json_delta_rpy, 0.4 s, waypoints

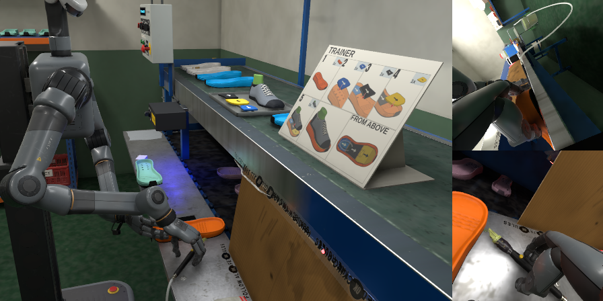R 371 -364 18, 1 7 -100, 86 -51 -3, 45, tips 17 16 124, 26 77 124, 6 77 125, -15 78 121. L 325 -197 32, 98 -9 -17, 8 99 -11, 83, tips 21 -16 124, 29 -103 124, 6 -127 120, -20 -123 114. Base. Camera 121 -1433 751, 31 89 -33, 95 -32 2

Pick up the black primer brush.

{"right": {"position": {"x": 0.2, "y": 0.1, "z": -1.6}, "grip": 0.44, "thumb": {"thumb_x": 0.0, "thumb_y": 2.4, "thumb_z": 0.0}, "index": {"index_x": 0.0, "index_y": -2.0, "index_z": 0.0}, "middle": {"middle_x": 0.0, "middle_y": -2.6, "middle_z": -0.1}, "ring": {"ring_x": -0.2, "ring_y": -2.6, "ring_z": 0.0}}, "left": {"position": {"x": 0.0, "y": 0.0, "z": -0.2}, "grip": 0.71, "thumb": {"thumb_x": 4.8, "thumb_y": -32.9, "thumb_z": -8.8}, "index": {"index_x": -2.7, "index_y": 26.3, "index_z": 3.8}, "middle": {"middle_x": 0.0, "middle_y": 0.4, "middle_z": 0.0}, "ring": {"ring_x": -0.4, "ring_y": -0.2, "ring_z": -0.1}}}
